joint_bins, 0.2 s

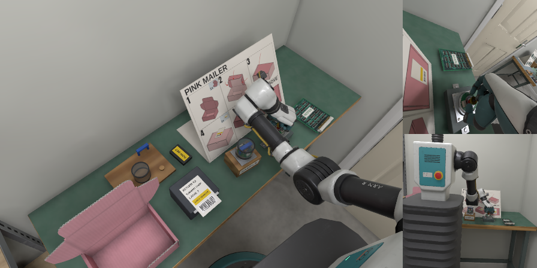R joints 31 5 59 -28 -110 118, 461 -373 886, 1 0 -100, -59 -81 0, 11, tips 14 28 108, 17 66 108, 6 44 71, -10 41 62, -21 40 58. Torso joints 450. Base. Camera 148 205 1738, 44 -32 -84, -57 -82 1

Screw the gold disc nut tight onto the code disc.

128 128 129 127 128 128 40 130 129 127 129 127 128 128 128 128 128 127 130 128 128 128 128 128 128 128
